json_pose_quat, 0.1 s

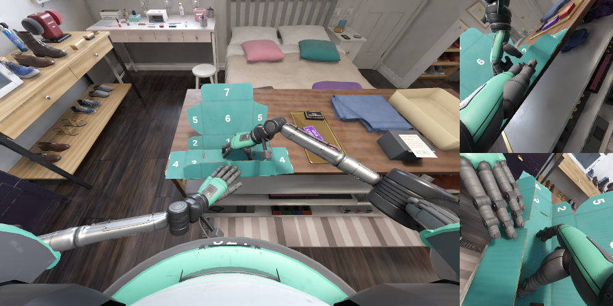R 460 -36 835, 2 2 -100, 18 98 2, 96, tips 16 -11 123, 24 106 124, 6 106 125, -10 40 66, -22 39 60. L 311 21 816, 27 -19 -94, -76 55 -33, 29, tips 56 -104 74, 27 -143 97, 4 -152 104, -17 -146 96, -40 -123 85. Base. Head 0 52. Camera 95 0 1373, 58 0 -81, 0 -100 0
{"right": {"position": [0.460, -0.036, 0.835], "rotation": [0.011, 0.091, 0.996, 0.011], "gripper": 0.096, "thumb": [0.016, -0.011, 0.123], "index": [0.024, 0.106, 0.124], "middle": [0.006, 0.106, 0.125], "ring": [-0.010, 0.040, 0.066], "little": [-0.022, 0.039, 0.060]}, "left": {"position": [0.311, 0.021, 0.816], "rotation": [0.079, -0.448, 0.878, -0.147], "gripper": 0.029, "thumb": [0.056, -0.104, 0.074], "index": [0.027, -0.143, 0.097], "middle": [0.004, -0.152, 0.104], "ring": [-0.017, -0.146, 0.096], "little": [-0.040, -0.123, 0.085]}, "base": [0.000, 0.000, 0.000], "head": [-0.001, 0.900]}

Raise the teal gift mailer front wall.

{"right": {"position": [0.456, -0.040, 0.826], "rotation": [0.004, 0.088, 0.996, -0.004], "gripper": 0.087, "thumb": [0.015, -0.011, 0.123], "middle": [0.009, 0.096, 0.127], "little": [-0.020, 0.039, 0.060]}, "left": {"position": [0.286, 0.015, 0.814], "rotation": [0.094, -0.437, 0.870, -0.209], "middle": [0.002, -0.155, 0.099], "ring": [-0.017, -0.143, 0.100], "little": [-0.040, -0.122, 0.086]}}
